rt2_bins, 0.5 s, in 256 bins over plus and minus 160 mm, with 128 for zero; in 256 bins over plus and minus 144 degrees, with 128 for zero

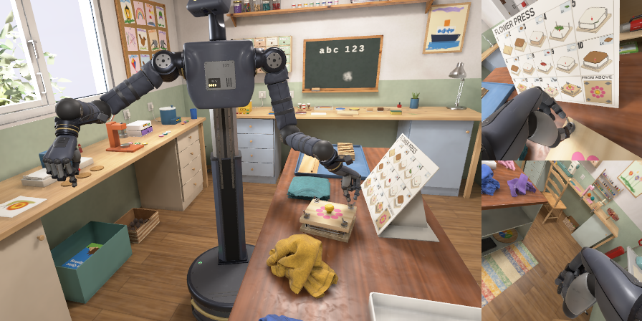R 578 -446 294, 0 0 -100, 100 0 0, 0, tips 21 44 80, 17 48 125, 6 43 74, -10 40 66, -22 39 60. L 424 461 99, 18 7 -98, 37 -93 0, 7, tips 15 -31 124, 15 -62 126, 6 -44 75, -10 -40 66, -21 -39 60. Base. Camera 1413 5 629, -94 4 -34, 6 100 -5

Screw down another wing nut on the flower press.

0 128 128 128 128 128 128 255 128 128 128 128 128 128 128 128 128 128 128 128 128 128 128 128 128 111 128 128 141 237 128 128 128 128 128 128 128 128 128 128 128 128 128 128 128 128 128 128
